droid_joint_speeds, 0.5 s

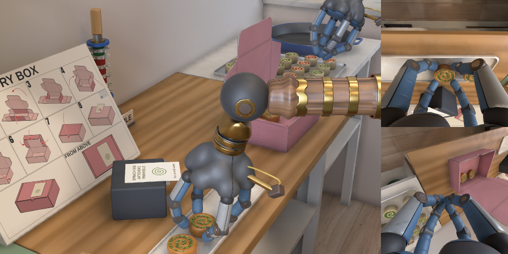R joints -4 1 30 100 33 -95 -51, 583 -304 157, 29 46 -84, 78 39 49, 9, tips 0 -15 177, 9 -1 176, 0 14 176, -9 -1 176. L joints -55 1 81 88 6 -74 -72, 572 432 30, 27 1 -96, -69 70 -19, 52, tips 0 35 179, 36 0 179, 0 -36 179, -36 0 179. Torso joints 624. Base. Camera 158 1192 647, 45 -78 -43, -87 -50 -1

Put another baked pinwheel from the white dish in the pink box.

[0.00, 0.00, 0.00, 0.00, 0.00, 0.00, 0.00, 1.00, 0.000, 0.036, -0.024, -0.052, -0.001, -0.040, -0.002, -0.051, -0.039, 0.053, 0.001, -0.040, -0.03, -0.06, -0.04, 0.09, 0.04, -0.07, 0.08, 0.82, 0.000, -0.008, -0.005, -0.015, -0.001, -0.007, 0.000, 0.013, -0.007, 0.009, 0.000, -0.007, 0.000, 0.000, 0.000, 0.000]
